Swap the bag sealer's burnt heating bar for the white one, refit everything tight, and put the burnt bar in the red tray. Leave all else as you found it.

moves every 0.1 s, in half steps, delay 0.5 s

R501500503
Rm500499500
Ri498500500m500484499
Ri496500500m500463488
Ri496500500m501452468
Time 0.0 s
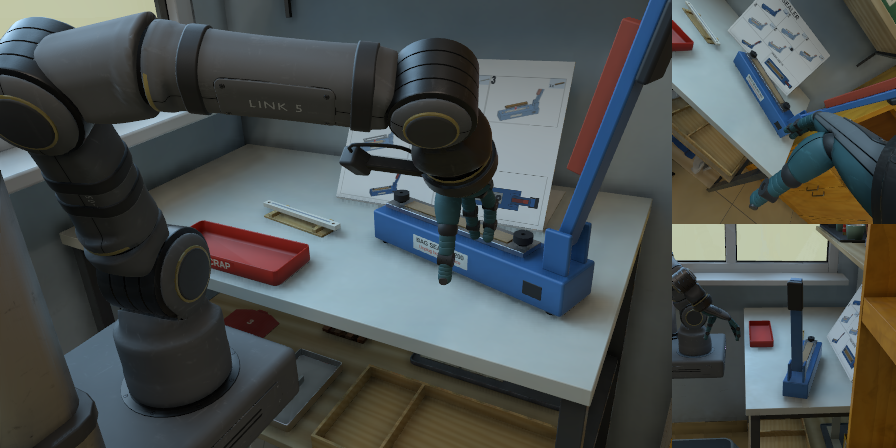C526 R529574383500600500552500585081t513490603i518589604m503590605e441523370

Ri497500500m502462462
Rm502482471
hold
Rm500498494
Rm500500496
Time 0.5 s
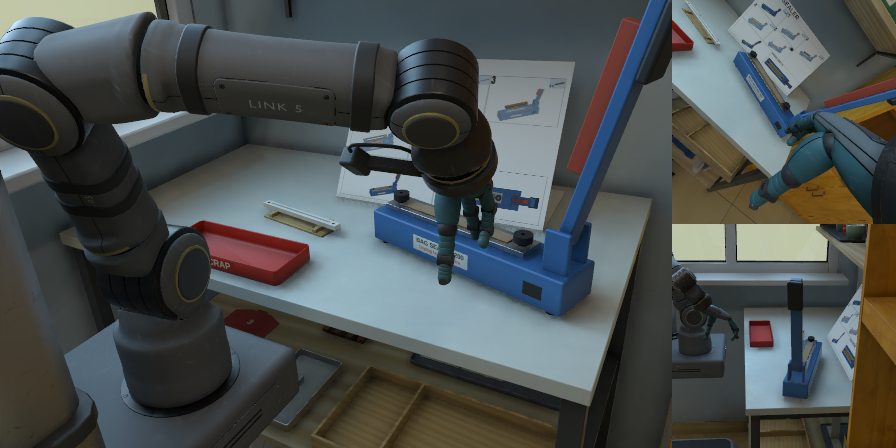C526 R529574383500600500552500585074t513490603i515589604m503565600e441523370

R508500512500504500500m500500497
R518500528500512500500
R532500552500522500500
R545500575500532500500
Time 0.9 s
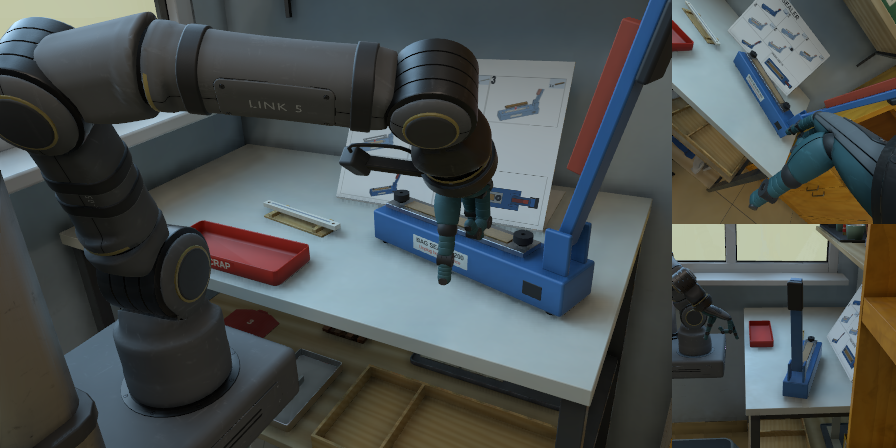C526 R529574383500600500552500585061t513490603i513589604m505537566e441523370

R556500591500540500500
R560500600500544500500
R559500597500542500500
R553500587500538500500
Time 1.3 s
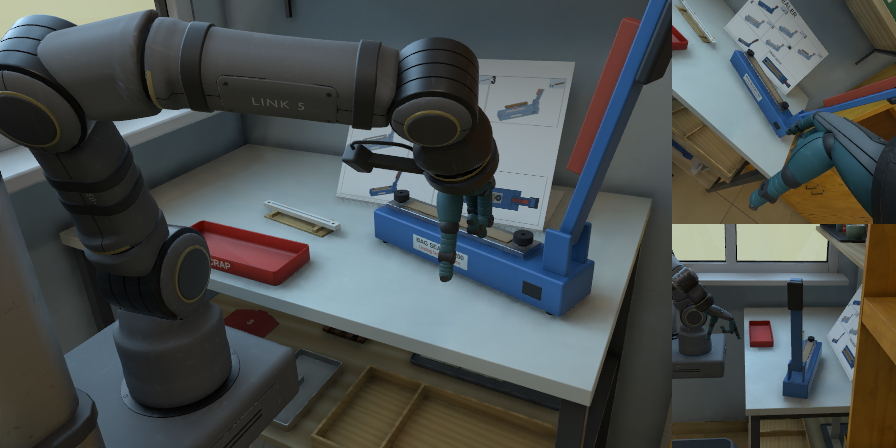C526 R530574385500600500555500584061t513489603i513589604m505537563e441522371

R538500566501528498500
R524500539
hold
hold
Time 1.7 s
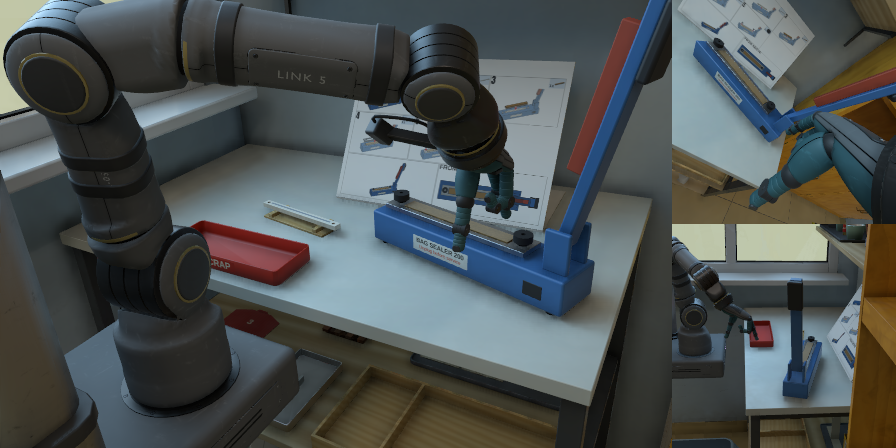C526 R538574399499600500571500570061t513489603i513589604m505537563e444519380

hold
hold
hold
B496497500
